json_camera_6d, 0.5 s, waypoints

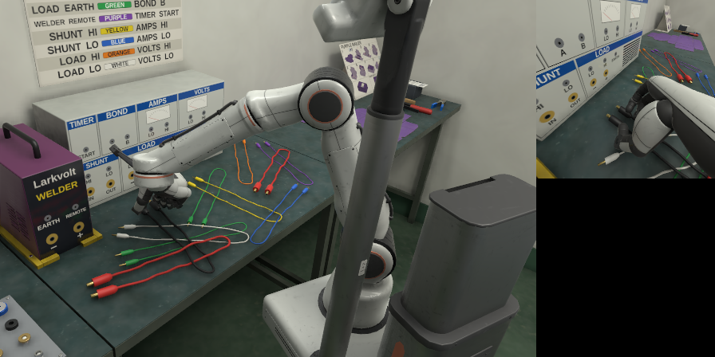R -337 75 1214, -50 63 60, 45 -40 80, 16, tips 24 40 155, 24 93 156, 9 62 106, -14 57 94, -31 56 85. Base. Camera 717, 8 -87 -49
{"arm": {"position": [-0.337, 0.075, 1.214], "rotation": [-0.741, -0.667, 0.084, 0.450, -0.400, 0.798], "gripper": 0.016, "thumb": [0.024, 0.040, 0.155], "index": [0.024, 0.093, 0.156], "middle": [0.009, 0.062, 0.106], "ring": [-0.014, 0.057, 0.094], "little": [-0.031, 0.056, 0.085]}, "base": [0.000, 0.000, 0.000]}

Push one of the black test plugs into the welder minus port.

{"arm": {"position": [-0.349, 0.079, 1.221], "rotation": [-0.708, -0.693, 0.138, 0.519, -0.377, 0.767], "gripper": 0.016, "thumb": [0.024, 0.040, 0.155], "index": [0.024, 0.094, 0.156], "middle": [0.009, 0.062, 0.105], "ring": [-0.015, 0.057, 0.094], "little": [-0.030, 0.056, 0.085]}, "base": [0.000, 0.000, 0.000]}
